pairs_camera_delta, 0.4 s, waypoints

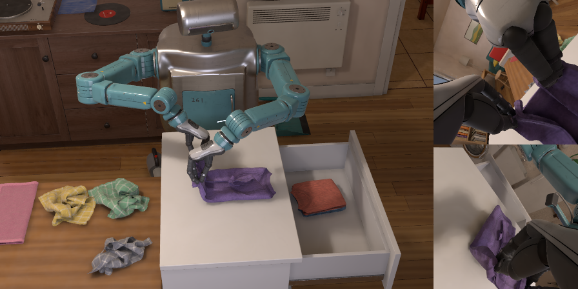R -63 42 1948, -2 92 40, 99 6 -9, 0, tips 14 38 125, 21 50 125, 6 49 125. L -58 106 1871, -12 91 40, 98 4 21, 0, tips 15 -37 126, 22 -51 126, 6 -51 126. Base. Camera 1600, -2 -76 -65

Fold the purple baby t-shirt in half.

R: position x=+19 y=-11 z=-8 rotation rx=-0.4 ry=-0.6 rz=+0.7 thumb thumb_x=+6 thumb_y=+38 thumb_z=-20 index index_x=-3 index_y=-26 index_z=-14 middle middle_x=-2 middle_y=-11 middle_z=-6 | L: position x=+18 y=-11 z=-7 rotation rx=+0.0 ry=-0.7 rz=+1.1 grip=+1 thumb thumb_x=+5 thumb_y=-40 thumb_z=-21 index index_x=-4 index_y=+26 index_z=-14 middle middle_x=-1 middle_y=+14 middle_z=-8
